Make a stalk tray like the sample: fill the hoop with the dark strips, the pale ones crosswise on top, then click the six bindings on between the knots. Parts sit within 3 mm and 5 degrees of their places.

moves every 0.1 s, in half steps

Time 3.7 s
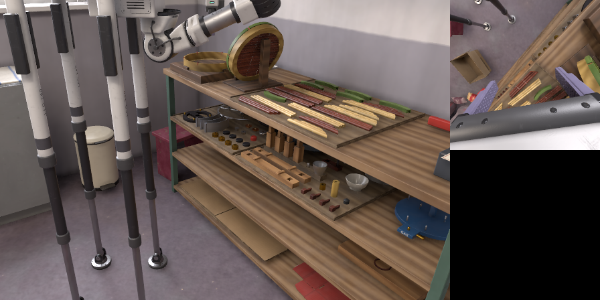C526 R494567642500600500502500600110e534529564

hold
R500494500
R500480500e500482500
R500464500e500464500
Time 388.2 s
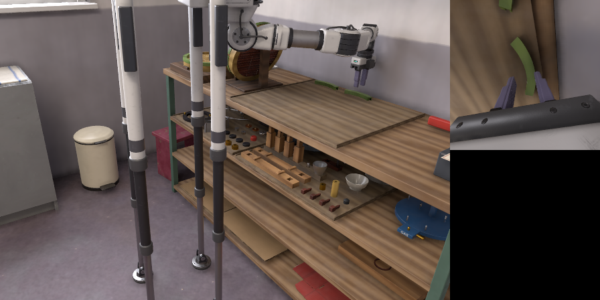C526 R659627663500600500582500557036e610565588

R516542513
R507542506
R500536500
R500526500
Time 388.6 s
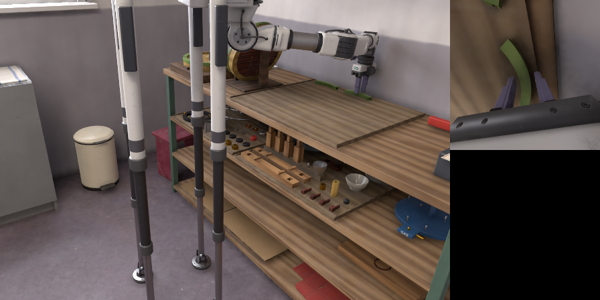C526 R661636665500600500582500558036e609569592

R500514500
R500506500
hold
R500500500500500500474
hold
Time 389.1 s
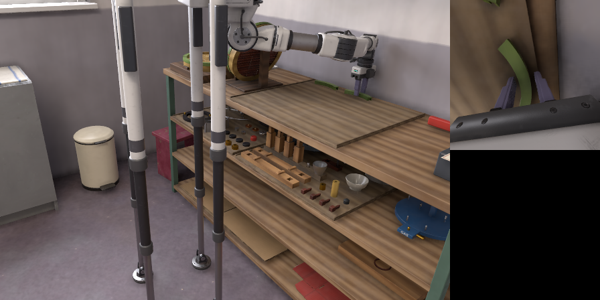C526 R661637664500600500582500558036e609569592

hold
hold
hold
hold
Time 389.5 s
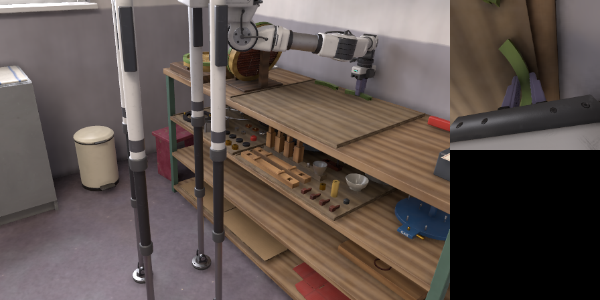C526 R661637665500600500582500558019e609569592

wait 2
R500488500
R499472498
R494452496
R487440488
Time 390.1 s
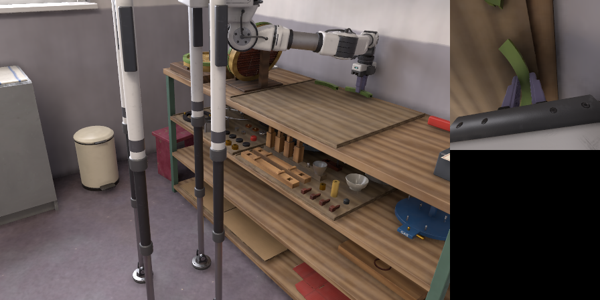C526 R660633664500600500582500558019e609567590

R471432477
R462428466e502472443
R460428460e501476444
R464434454e497476441
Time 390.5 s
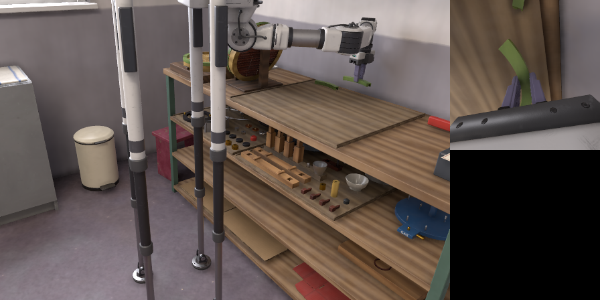C526 R654618658501600500582499558019e610561580

R453448433
R437466409
R428480393
R425490390
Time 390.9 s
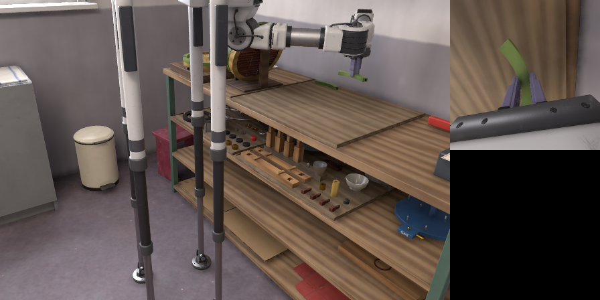C526 R642610642501600501582499558019e607558560

R425498390
R425500392
R425502390
R425502390
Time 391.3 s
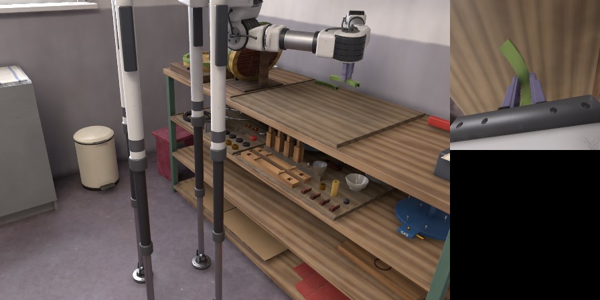C526 R629609623501600501582499558019e596559536

R425502390e421510398
R425502392
R425502392
R429498395
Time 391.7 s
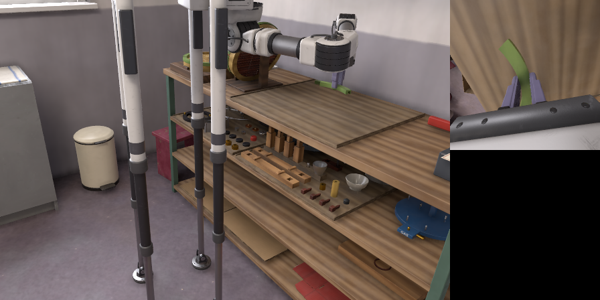C526 R612610599501600501582499558019e578560516

R434502408
R445506423
R463510446
R478512468
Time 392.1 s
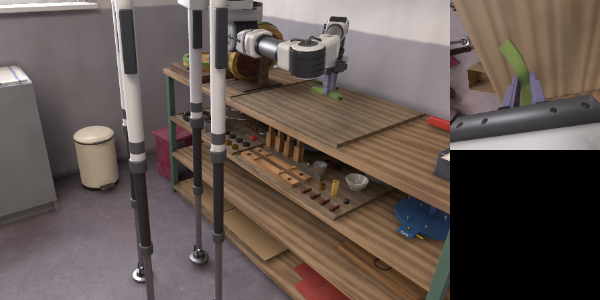C526 R600611583501600501582499558019e559562503

R492510486498500501500
hold
hold
hold
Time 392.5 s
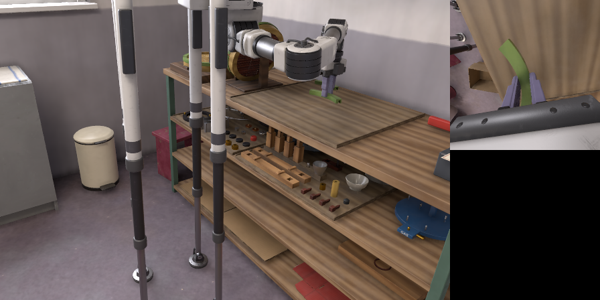C526 R599612581500600500582500558019e558562502

B499501501
B496505503
B491510507
R498498501 B486516511
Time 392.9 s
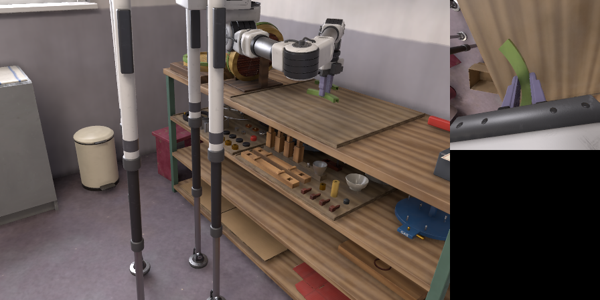C526 R597612585500600500581500559019e556562505

B481521515
B477526518
B474530522
B470534525
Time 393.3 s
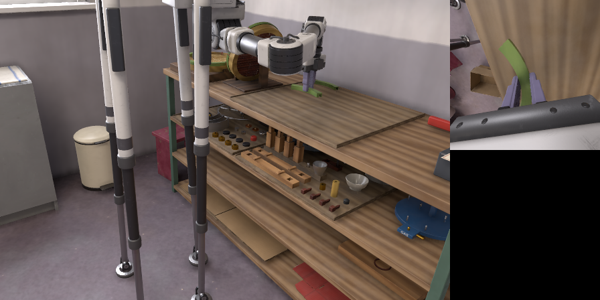C526 R583612599500600500578500563019e548562516

B467537527
B464540528
B462542530
B460544532
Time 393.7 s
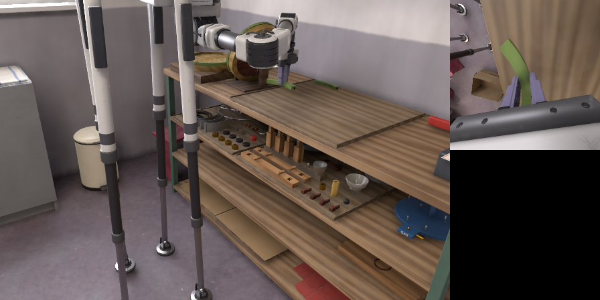C526 R564612618500600500573500568019e533562534

B460544533
B460545533
B460544532
B461543531
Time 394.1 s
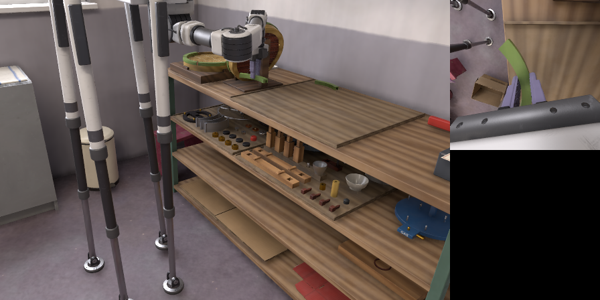C526 R534612642500600500566500575019e515562553

B462541530
B465539529
B467537526
B471533524
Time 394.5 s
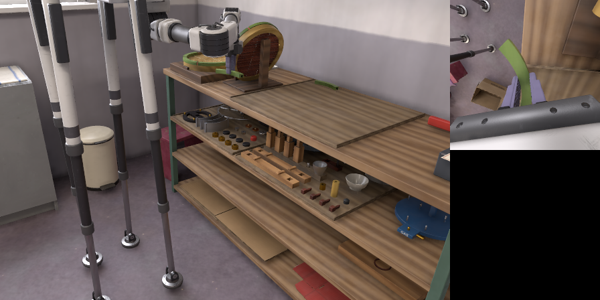C526 R510612658501600500560500580019e497562568

B474529521
B479524518
B483520514
B488514510
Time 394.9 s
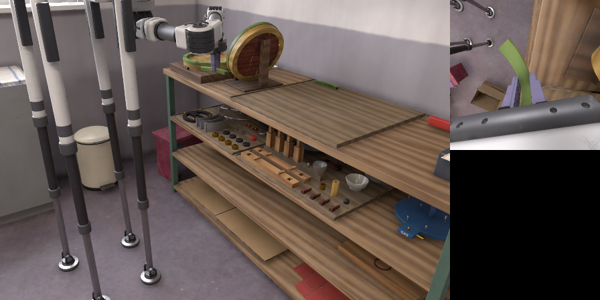C526 R495612666501600500556500583019e485562577

B492509506
hold
hold
hold
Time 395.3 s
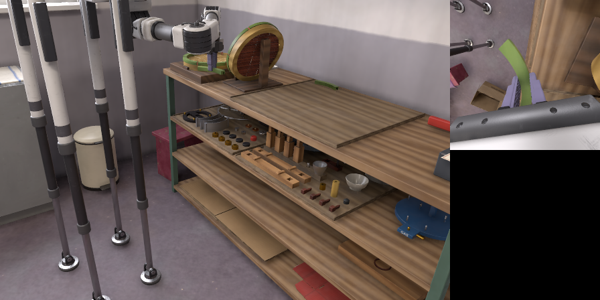C526 R493612668500600500555500583019e482562579

hold
hold
R491492515
R480488534
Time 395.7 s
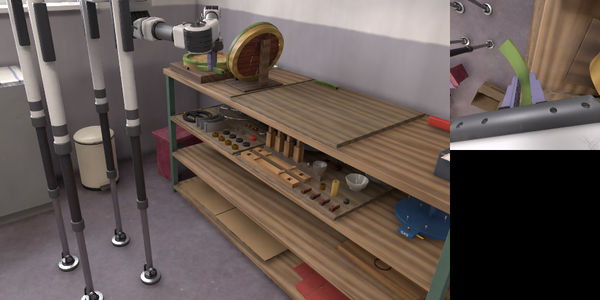C526 R492611669500600500555500583019e483562579

R462488565498502501500
R451494591498504501500
R448498610500508500500
R451500617503512501500
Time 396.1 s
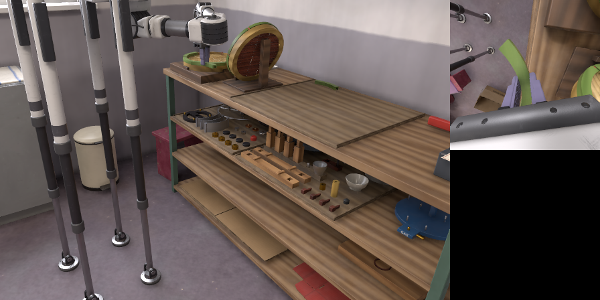C526 R482610688500600499558500581019e496558597

R457500621503512501500e560496640
R465500625500512500500e549494646
R474500627500512500500e535494648
R486500629502514499500
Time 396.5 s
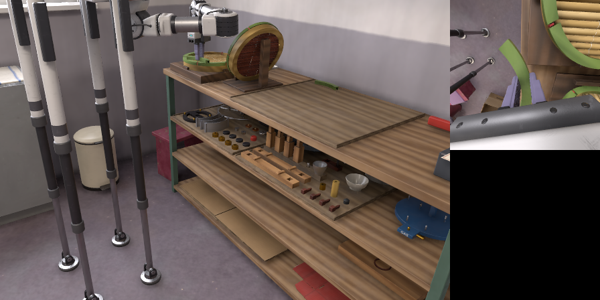C526 R476610714500600499565501576019e506557627

R499498630502514499500
R510500630502512499500
R524500631502512499500
R535500628502512499500
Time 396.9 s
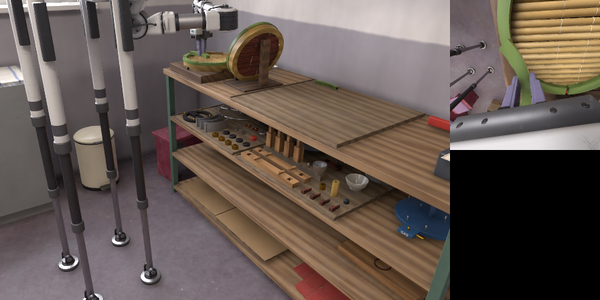C526 R478610740500600499572501569019e507555653

R548498623502514499500
R558498619502514499500
R569498614504512498500
R575498610504512498500
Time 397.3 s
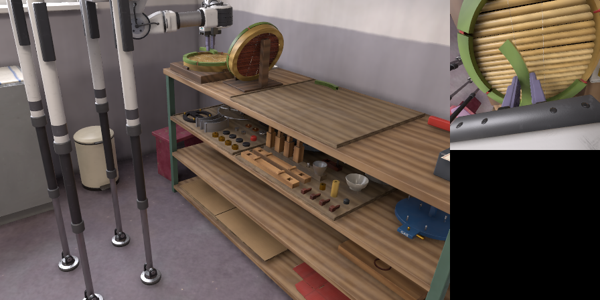C526 R490610764499600499578501563019e502555673

R583500602502512499500
R587504596502510499500
R581512581
R567520563503502497500
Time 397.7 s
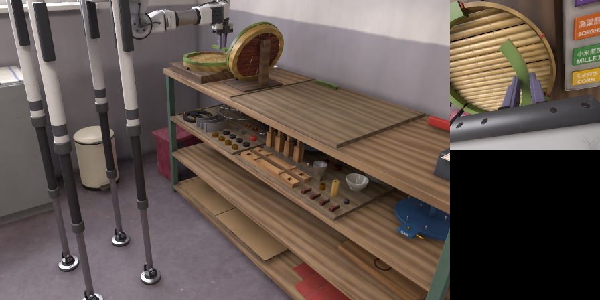C526 R505611782499600499581502558019e492555692

R544526534
R524528512
R511520500
hold
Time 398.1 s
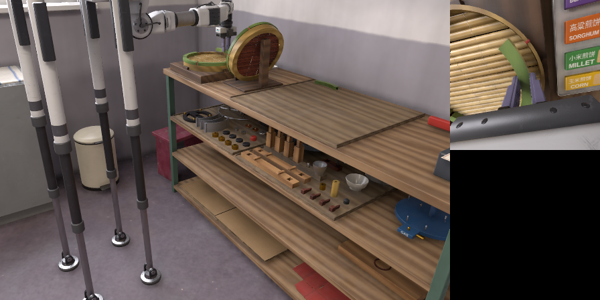C526 R509616785500600500581500558019e488557697

hold
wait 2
R502500499
R504500498
hold
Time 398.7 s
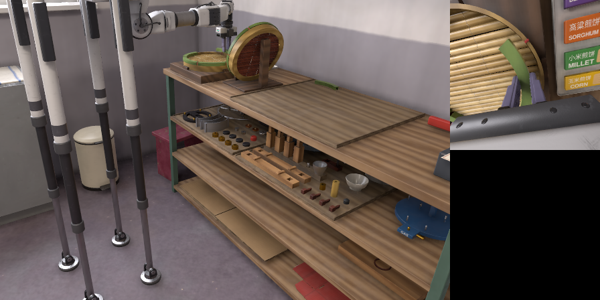C526 R509616784500600500581500558019e488558697

hold
hold
R525502509500504500500
R546504518
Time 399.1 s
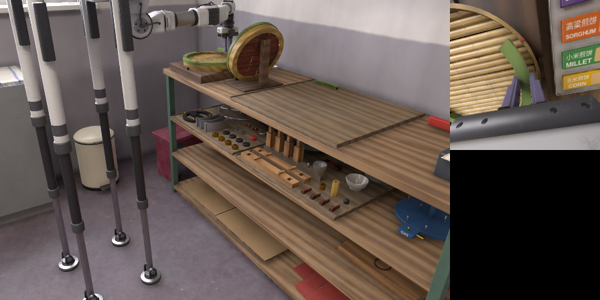C526 R513616785500600500582500557019e488558698

R546506518500504500500
R526508511
R512512504
R504514500
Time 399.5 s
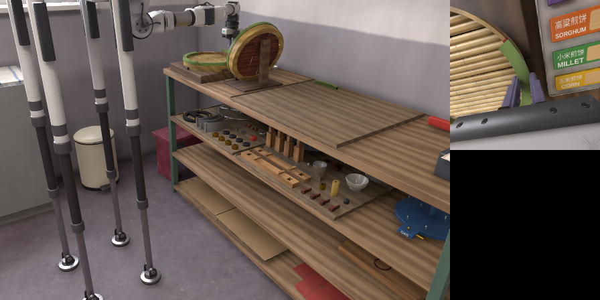C526 R517618787500600500583500556019e482559704

R500510500
R497506499
hold
R497502497
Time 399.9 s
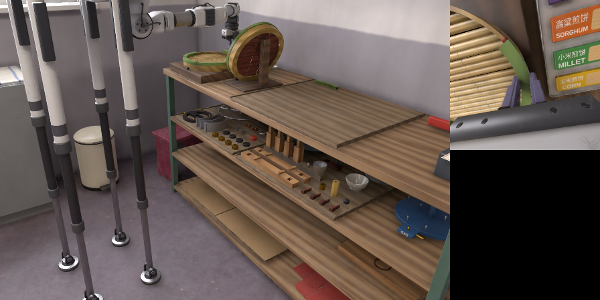C526 R517619787500600500583500556019e482559704

R497502497
R497504499
R500506500
R501510502
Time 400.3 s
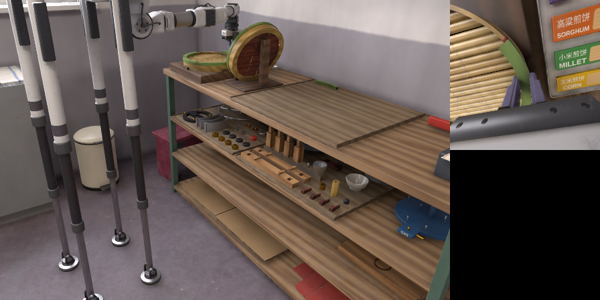C526 R517620787500600500583500556019e483560703

hold
hold
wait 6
R498504501
R498510501
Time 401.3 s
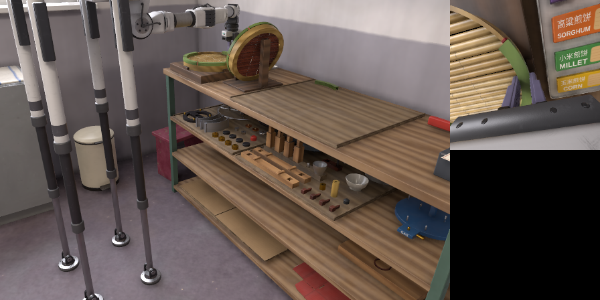C526 R517621787500600500583500556019e483560704

R500514500
R500514500
R500516500
R500518500
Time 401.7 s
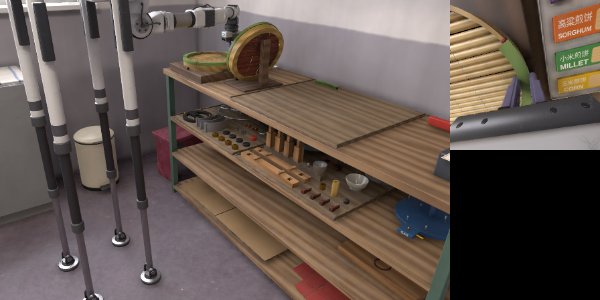C526 R517622787500600500583499556019e482561704

R500520500
R500518500
R500512500
R498504501
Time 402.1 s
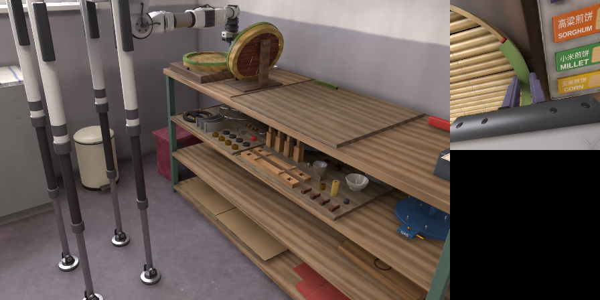C526 R517622787500600500583500556019e482561704

R498502501
hold
hold
R498502501500500500513
hold
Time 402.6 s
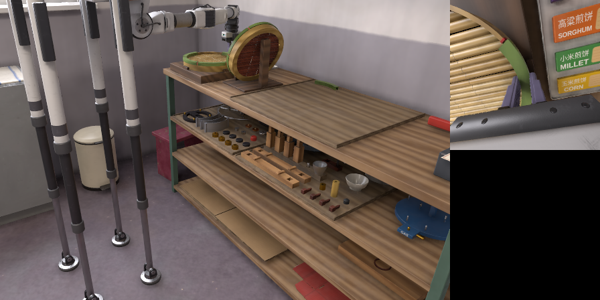C526 R517622787500600500583500556019e483561704

hold
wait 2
R502500499
hold
hold
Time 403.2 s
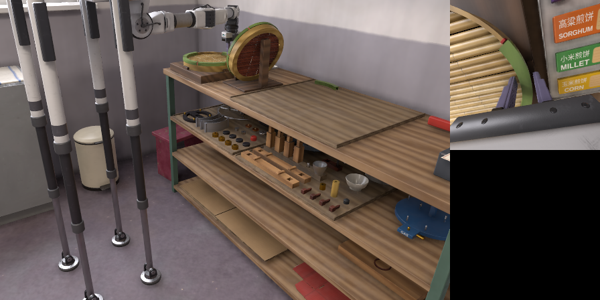C526 R517622787500600500583500556032e483561704

hold
R500486500
R500472500
R500458500
R497452497498500501504
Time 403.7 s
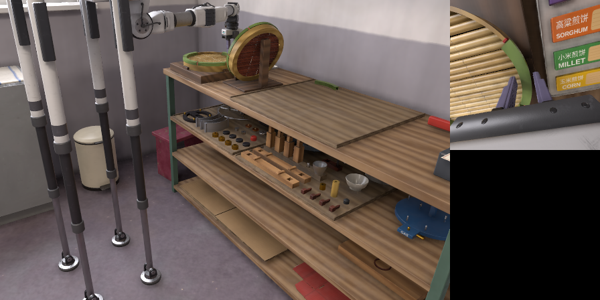C526 R517619787500600500583500556032e483558704

R477454481
R452464461500498500500
R432480435500496500500
R417490419501494502500
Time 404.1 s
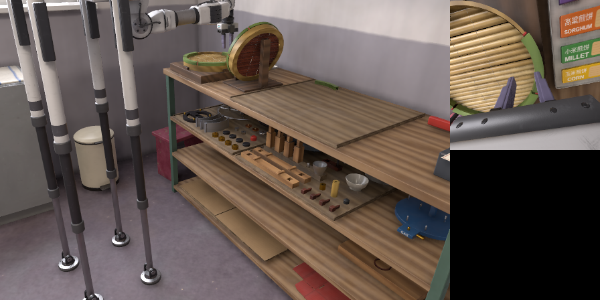C526 R511610782501600500582499557036e492554692

R412498407499492503500
R412500398499490503500
R419500388498490501500
R426502383498490501500
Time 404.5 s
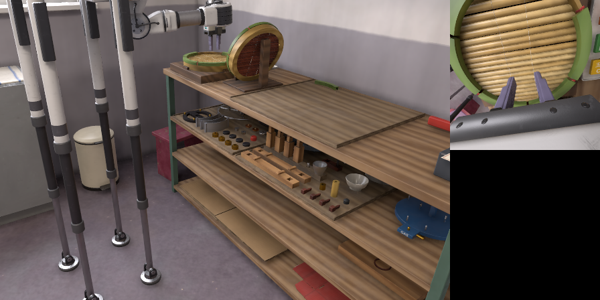C526 R492609761501600501578499562036e502553672

R436502377497488503500e527506402
R446502373497488503500
R459502370499488503500
R473502366498490501500
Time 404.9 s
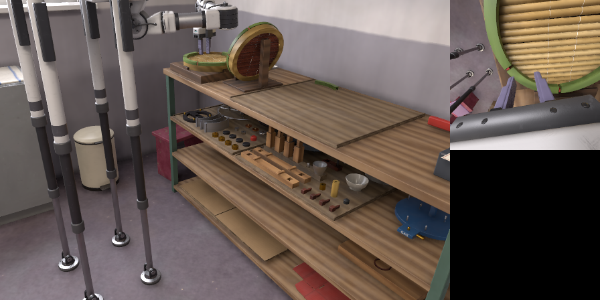C526 R481609736501600501573499569036e507554650

R487502363498490501500
R498500363498488501500
R511500364499488503500
R521500366499488503500e466518354
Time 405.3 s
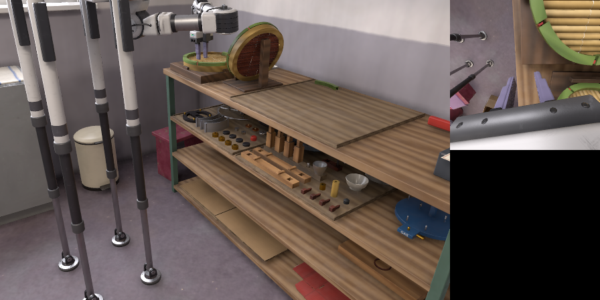C526 R480609709501600501567499574036e505554623

R532502368498490501500
R540502371498490501500
R543502383498492501500
R540502402
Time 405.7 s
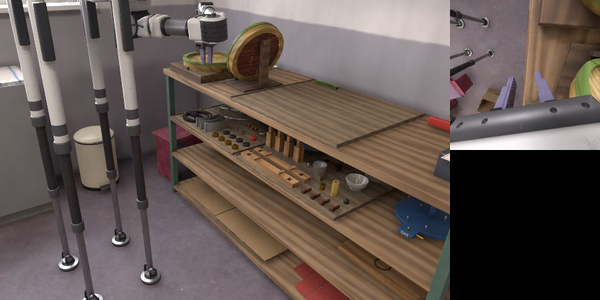C526 R487609683500600501562499578036e494557594

R532508431498498501500
R523512456
R512510478
R507504491
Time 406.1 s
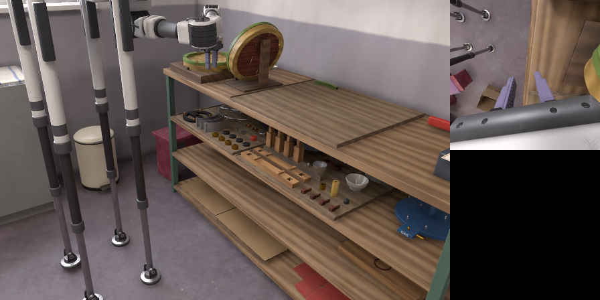C526 R491611673500600500561500579036e486559583

hold
hold
hold
B501499500
B503496498
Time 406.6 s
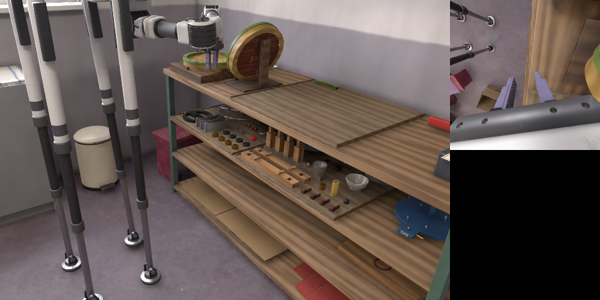C526 R492611672500600500561500579036e486559583

B506492496
B510486494
B514481492
R500502500 B518475489
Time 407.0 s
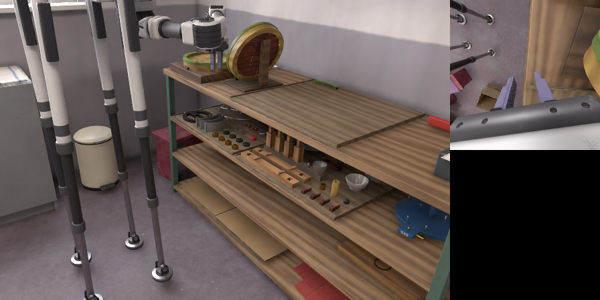C526 R499611669500600500562500578036e492559580

B521471487
B524466486
B527463484
B529460483
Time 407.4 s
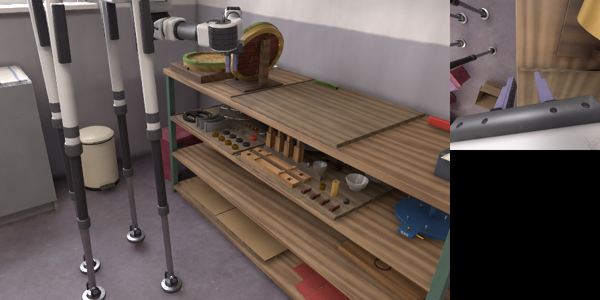C526 R517611659500600500566500576036e507559570

B531457481
B532455481
B532454480
B533453480
